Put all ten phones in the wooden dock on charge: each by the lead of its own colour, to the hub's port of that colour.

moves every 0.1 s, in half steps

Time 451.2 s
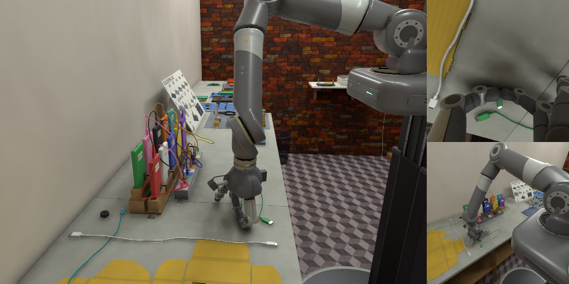C520 R516631451498600507468493594000t500492656i530618663m500513658r470618663e533482501

Rt500511493i500492506m500482490r500492506
Ri500492505r500492505
Rt500512493i500492505r500492505
Ri500492505r500492505
Ri500492505m500482489r500492505
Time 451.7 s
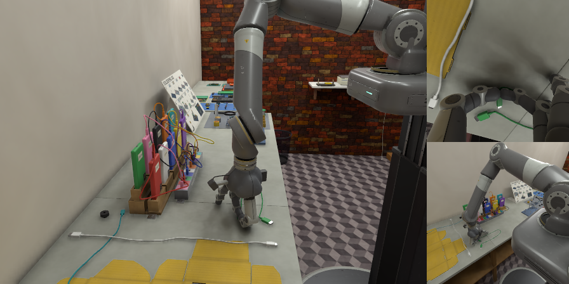C520 R516631451497600507468492594000t500493656i530609669m500513658r470609669e533482501

R499500498i500492505m500481489r500492505
R501494497i500492505r500492505
R501488497t500512492i500492504
R502480499m500480488
R500474500t500511493i500496502m500483490r500497502
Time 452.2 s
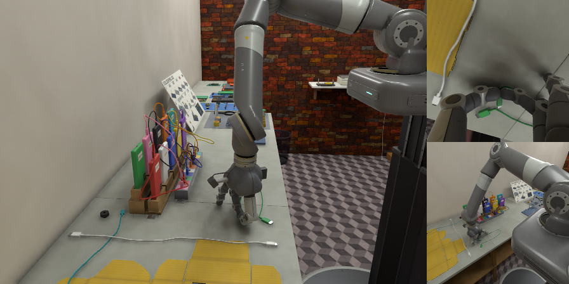C520 R516628450497600507468493594000t500493657i530600674m500513659r470601674e534480501

R500474500t500508496i500494503m500488494r500497501e507486517
R500482500t500506497m500491496r500498501e506492513
R500492500i500496501r500499500e502496506
R500498500r500498500e500498500
Rr500499500e499500498
